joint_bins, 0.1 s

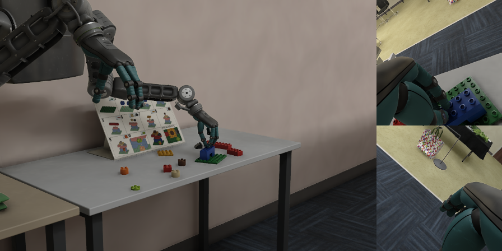R joints 44 47 -22 113 46 -97 31, 563 -298 1137, 0 0 -100, 100 0 0, 96, tips 15 -12 123, 21 106 124, 4 106 125, -13 107 122. L joints -40 30 47 94 70 -53 -38, 256 655 804, 0 -1 -100, -99 -13 0, 0, tips 15 -41 123, 24 -55 125, 6 -55 124, -10 -41 62. Torso joints 402. Base. Camera 1265 -1163 1308, -51 84 -20, 86 52 0

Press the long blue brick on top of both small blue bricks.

128 128 128 128 128 128 128 255 128 128 128 128 128 128 128 128 128 128 128 128 128 128 130 130 124 127 136 84 128 135 128 128 121 128 128 122 128 128 128 128 128 128 128 128
